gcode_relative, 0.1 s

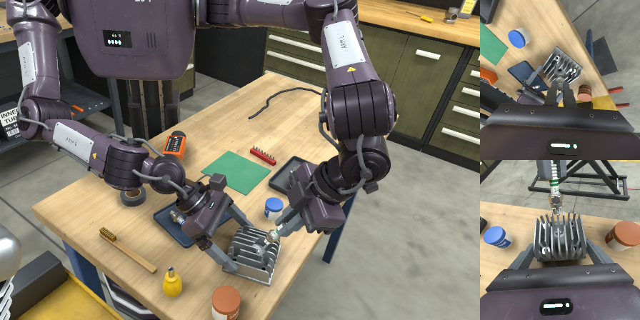R 524 248 33, 28 69 -67, 93 -38 0, 99. L 556 322 122, -16 -39 -91, 97 13 -23, 11. Base. Camera 968 176 588, -79 10 -60, 8 99 7

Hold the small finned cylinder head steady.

T1 G91 G1 X0.0 Y0.0 Z0.0 A0.0 B0.0 C0.0 S88.9
T2 G91 G1 X-2.1 Y-2.2 Z-6.1 A0.0 B0.0 C0.0 S0.0
